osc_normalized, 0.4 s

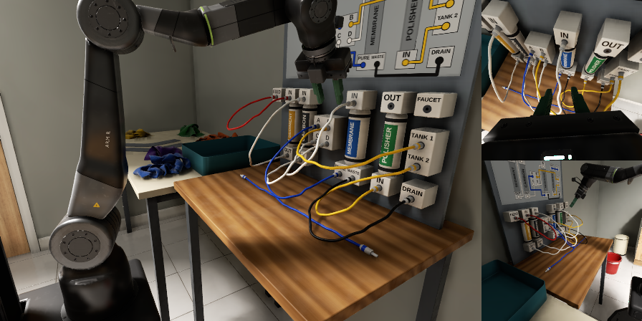R 623 -141 1124, 55 22 -80, 36 -93 0, 37. Base. Camera 90 -628 1171, 47 83 -29, 87 -50 -1

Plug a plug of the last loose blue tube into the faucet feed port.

[-0.238, -0.462, -0.210, 0.003, 0.004, 0.286, 0.33, 0.000, 0.000, 0.000]
